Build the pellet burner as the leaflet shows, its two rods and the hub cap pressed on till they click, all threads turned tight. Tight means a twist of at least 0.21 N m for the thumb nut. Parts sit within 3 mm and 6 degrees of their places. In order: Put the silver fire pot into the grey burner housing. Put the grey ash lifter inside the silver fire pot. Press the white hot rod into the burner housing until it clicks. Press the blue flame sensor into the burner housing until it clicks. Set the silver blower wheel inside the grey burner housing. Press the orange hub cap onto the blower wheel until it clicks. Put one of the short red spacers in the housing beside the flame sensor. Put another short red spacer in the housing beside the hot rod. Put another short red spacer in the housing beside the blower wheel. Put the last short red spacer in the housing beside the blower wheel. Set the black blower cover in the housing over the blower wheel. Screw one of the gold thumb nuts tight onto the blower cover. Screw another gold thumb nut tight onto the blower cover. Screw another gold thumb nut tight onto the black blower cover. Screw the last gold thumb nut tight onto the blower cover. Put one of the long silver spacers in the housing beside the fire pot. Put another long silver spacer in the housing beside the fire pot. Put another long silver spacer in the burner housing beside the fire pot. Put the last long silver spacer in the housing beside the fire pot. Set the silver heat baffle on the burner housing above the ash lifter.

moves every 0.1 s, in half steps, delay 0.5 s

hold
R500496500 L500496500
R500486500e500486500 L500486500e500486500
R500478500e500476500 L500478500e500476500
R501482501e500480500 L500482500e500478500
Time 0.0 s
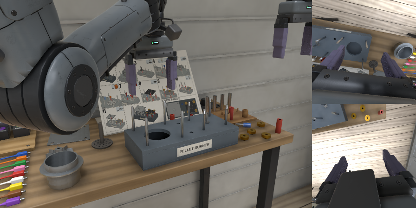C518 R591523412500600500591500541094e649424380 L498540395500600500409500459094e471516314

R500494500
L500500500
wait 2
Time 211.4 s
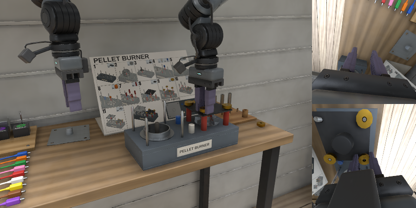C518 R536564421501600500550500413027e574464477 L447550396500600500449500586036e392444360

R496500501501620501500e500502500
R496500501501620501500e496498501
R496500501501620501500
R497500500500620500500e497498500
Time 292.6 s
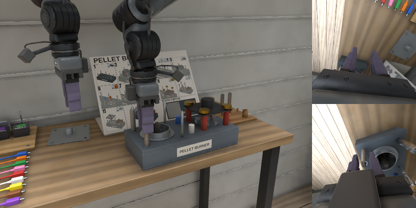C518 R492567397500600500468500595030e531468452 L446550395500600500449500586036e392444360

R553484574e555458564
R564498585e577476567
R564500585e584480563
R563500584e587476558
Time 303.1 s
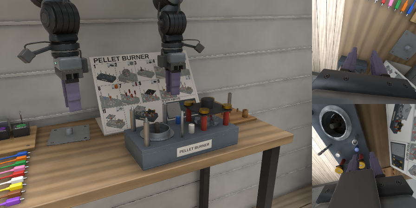C518 R515554443500600500468500595030e564447479 L446550395500600500449500586036e392444360

R577506576e599502492
R577508576e592502487
R578508574e578498484
R576506577e577504480
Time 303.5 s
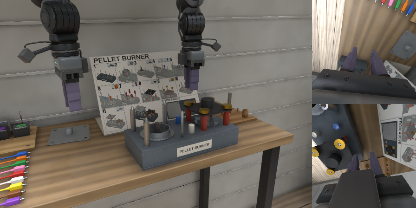C518 R532555460500600500467500594030e585443483 L446550396500600500449500586036e392444360

R577508576
R578508574
R576506577500498500500
R574508576e540508481
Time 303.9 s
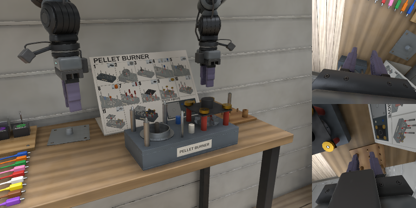C518 R547557475500600500467500594030e605442482 L446550395500600500449500586036e392444360

R569512567
R547528541
R516536517
R501526501
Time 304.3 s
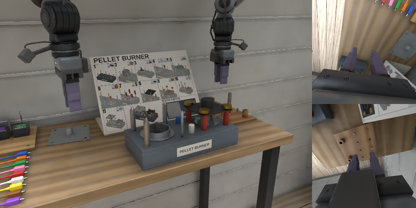C518 R565558491500600500467500594030e620442478 L446550395500600500449500586036e392444359

R499508501
hold
hold
R499520499
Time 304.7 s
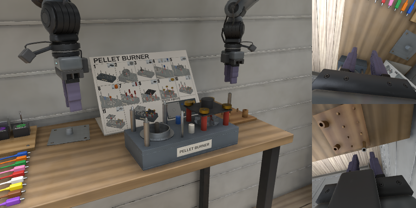C518 R579563506500600499466501594030e626444475 L446550396500600500449500586036e392444360

R500538500
R500548500
R500550500
R501542499
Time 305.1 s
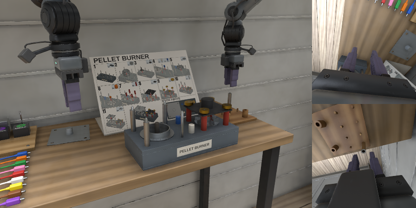C518 R579565506500600500466500594030e624446475 L446550396500600500449500586036e392444360

R500530500
R500514500
R500504500
hold
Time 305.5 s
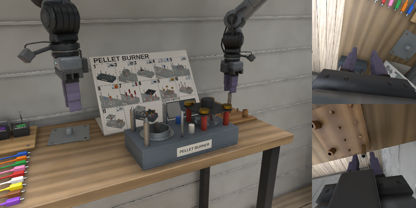C518 R579574506500600499466501594030e622450476 L446550395500600500449500586036e392444360

R500500500501500499478
hold
hold
hold
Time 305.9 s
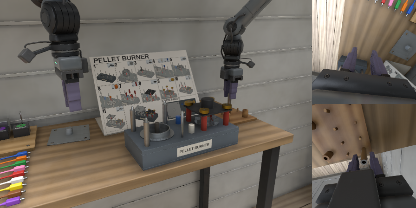C518 R579579506500600499466500594030e619454476 L446550395500600500449500586036e392444360

hold
R499500501
hold
hold
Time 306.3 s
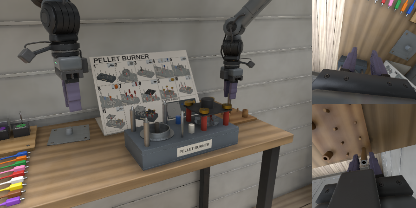C518 R579579506501600500466500594020e619454476 L446550395500600500449500586036e392444360

hold
R500476500 L489508521500500500503
R497452494e521466499 L478518543
R482440473e527460497 L467526567500502500500
R463440444e526466495 L458532581
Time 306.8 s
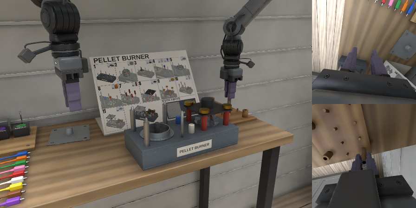C518 R579579506501600500466500594015e618454476 L446550395500600500449500586036e392444360

R453446424e513476499 L455536586500502500500
R449450419499500501500e504480502 L455536589
R449452416 L453536591501502501500
R449454416 L452538589501504501500
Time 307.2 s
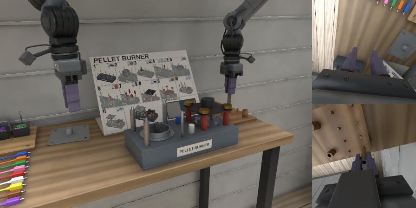C518 R578572505500600501466500594015e621451476 L443553402500600500449500586038e393444362

R447454418 L454536588
R446454419 L455536589500502500500e533516565
R446454416 L455538586500502500500
R446456416 L458538581
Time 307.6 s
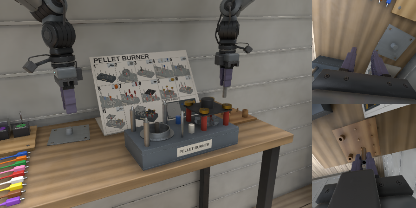C518 R568560488500600500466500594015e624445475 L433561421500600500450500587039e396446373

R446464414e427496522 L472542549501502501500
R445468412 L488542519
R442478409 L496526501
R442486409e385510509 L499508499
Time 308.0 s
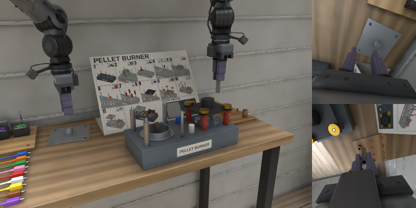C518 R556550470500600500466500594015e620443477 L423569441500600499452501588039e402451387

R440492408e365494503 L497500500
R442494409e360492492
R442496409e361490480
R440494408e361490466
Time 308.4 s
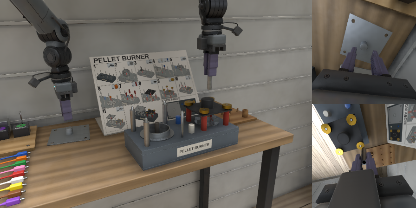C518 R544542450500600500466500594015e605442482 L418578450500600500453501588039e410457396

R442494409e364482455
R447500415e383490448
R465516442
R482528473
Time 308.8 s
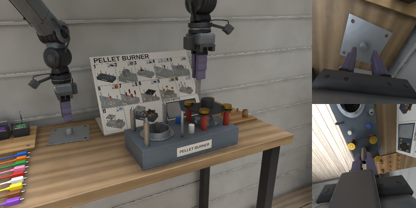C518 R532540433500600500466500594015e577443483 L418578450500600500453500588039e410458396

R495520491
R499506499
hold
hold
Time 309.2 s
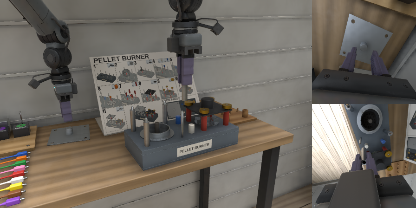C518 R519540411500600500466500594015e547440473 L418578450500600500453500588039e410458396

hold
R500504500
R501510501
R503512500
R500510500
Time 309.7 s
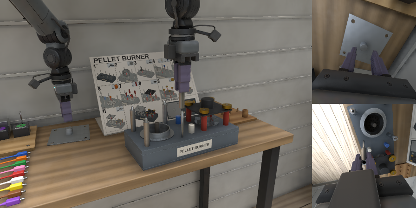C518 R517544409500600500466500594015e544444470 L418578450500600500453500588039e410458396

R500510500
R500510500
R500508500
hold
hold
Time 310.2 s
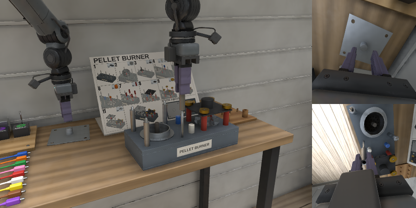C518 R518546409500600500466500594015e544445470 L418578450500600500453500588039e410458396

R500502500
R500518500
R500538500
R500548500
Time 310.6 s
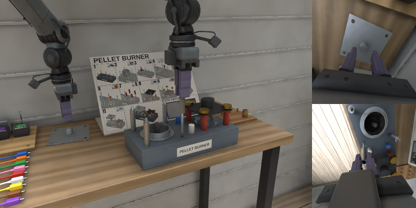C518 R518548409500600500466500594015e544447470 L418578450500600500453500588039e410458396

R500552500
R500552500e500530492
R500548500
R500536500
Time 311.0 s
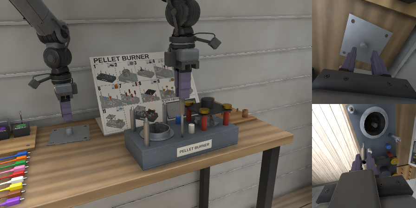C518 R518550409500600500466500594015e544448470 L418578450500600500453500588039e410458396

R500524500500500500515
R500512500
hold
hold
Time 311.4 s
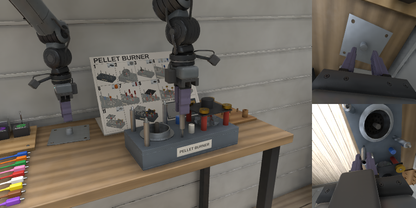C518 R518561409500600500466500594015e545456468 L418578450500600500453500588039e410458396

hold
hold
hold
hold
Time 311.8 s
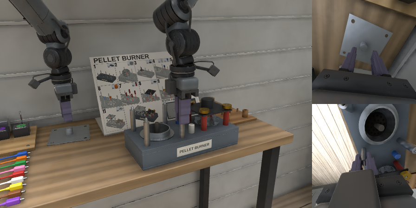C518 R518567409500600500466500594015e545459467 L418578450500600500453500588039e410458396

L500518500
L501538499
L504550499
L501550501
L500540500
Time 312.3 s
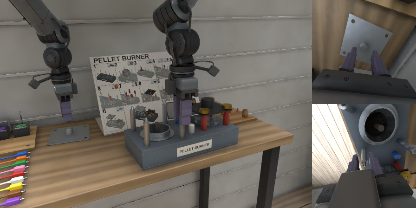C518 R518567409500600500466500594030e545459467 L418578450500600500453500588039e410458396

L499530499
L500516500
hold
hold
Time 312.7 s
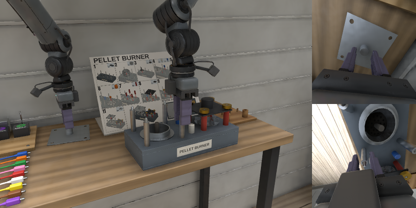C518 R518567409500600500466500594030e545459467 L419586450500600500453500588039e413463398

L497500500500500500474
hold
hold
hold
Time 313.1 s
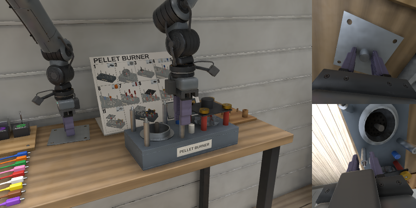C518 R518567409500600500466500594030e545459467 L419592450500600500453500588039e417468399

hold
hold
hold
hold
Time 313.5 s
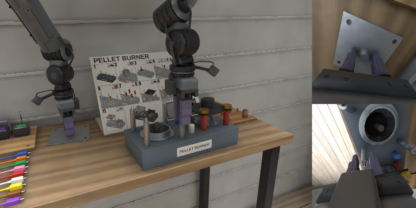C518 R518567409500600500466500594030e545459467 L418592450500600500453500588039e417468399

R500480500 L503478497
R503456503 L509454492500498500500e471460489
R511442512 L518430481
R529442522 L532418464500498500500
R554464537e551460540 L542416455
R573486552500502500500e577470543 L545418455499496499500
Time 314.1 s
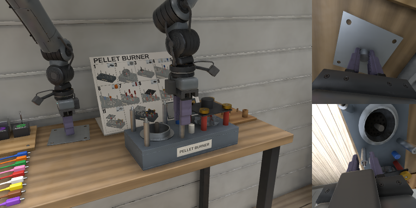C518 R518567409500600500466500594030e545459467 L418592450500600500453500588023e417468399

R582494558e594474544 L547418456
R582496558e616490539 L551420455499496499500
R580496556500502500500e649514530 L562430461
R582496558e672526514 L576440467500496500500
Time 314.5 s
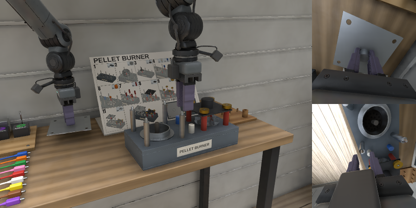C518 R521555412500600500466500594030e548452471 L423579445499600500452499588023e408458393

R583496559e671512498 L589460471500496500500
R583496559500502500500e666498481 L597476475499496499500
R583496559e659490465 L601488476499494499500
R583496559e644482452 L603492475500494500500
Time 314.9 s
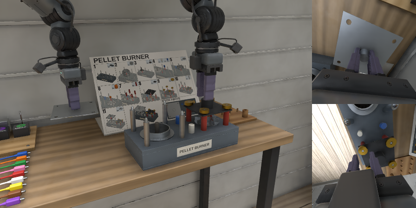C518 R538553423500600500467500594030e568447481 L433561435500600500450500586023e400448385

R582496558501502499500e635484442 L601494473500496500500
R583496559 L600494475499496499500
R580496556 L600492475499494499500
R573494555500502500500 L601492476500494500500e570508574
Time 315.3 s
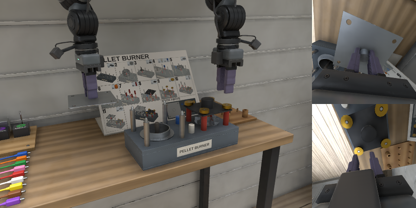C518 R556552436499600500468500595030e606449481 L452552428500600500447500585023e401447388

R557496543 L598494476500496500500e580496579
R540498528 L587498479500496500500e579506563
R521500513 L557512482e554520534
L527524491e527522511
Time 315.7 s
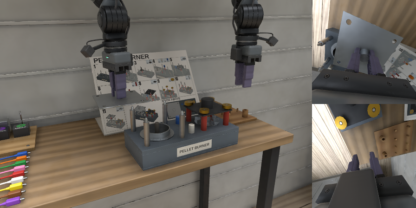C518 R574551449500600500470500595030e636445468 L474551422500600500444500583023e411452400

L507518499
hold
hold
hold
